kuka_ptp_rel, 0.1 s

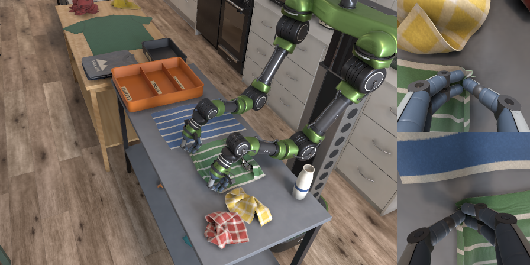R joints -17 26 84 -11 -72 -164, 664 -67 16, 0 0 -100, -100 -1 0, 0, tips 0 -7 143, 12 5 144, -12 8 145. L joints -5 22 92 -7 -74 -170, 654 188 16, 0 0 -100, 99 11 0, 0, tips 0 7 143, 12 -9 145, -12 -8 145. Torso joints 571. Base. Camera 1150 924 1083, -35 -67 -65, -90 42 5

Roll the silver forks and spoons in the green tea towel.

R: PTP_REL {A1 0.01, A2 0.34, A3 -0.31, A4 0.01, A5 -0.03, A6 -0.02}
L: PTP_REL {A1 0.03, A2 0.50, A3 -0.58, A4 0.02, A5 0.08, A6 -0.02}
